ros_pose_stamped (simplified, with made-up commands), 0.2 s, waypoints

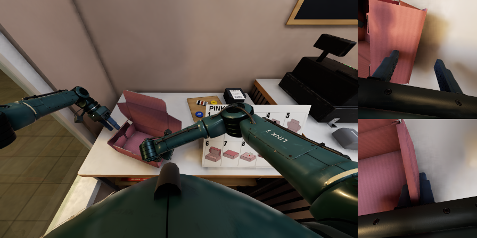R 410 43 22, 46 -19 -87, -41 -91 -2, 10. L 524 312 87, -23 -47 -85, 35 78 -52, 65. Base. Head -4 47. Camera 106 -5 576, 68 -4 -73, -6 -100 0
right_pose: {position: {x: 0.4098, y: 0.0428, z: 0.0216}, orientation: {x: 0.945, y: -0.203, z: 0.252, w: 0.046}}
right_gripper: {position: 0.0095}
left_pose: {position: {x: 0.5239, y: 0.3117, z: 0.0872}, orientation: {x: -0.204, y: -0.941, z: 0.262, w: 0.063}}
left_gripper: {position: 0.0654}
base: {forward: 0.0000, left: 0.0000, turn_left: 0.000}
head: {pan: -0.063, tilt: 0.817}

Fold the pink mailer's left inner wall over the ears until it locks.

right_pose: {position: {x: 0.4113, y: 0.0364, z: 0.0053}, orientation: {x: 0.941, y: -0.199, z: 0.268, w: 0.056}}
right_gripper: {position: 0.0091}
left_pose: {position: {x: 0.5207, y: 0.3045, z: 0.0829}, orientation: {x: -0.201, y: -0.933, z: 0.289, w: 0.072}}
left_gripper: {position: 0.0655}
base: {forward: 0.0000, left: -0.0001, turn_left: -0.001}
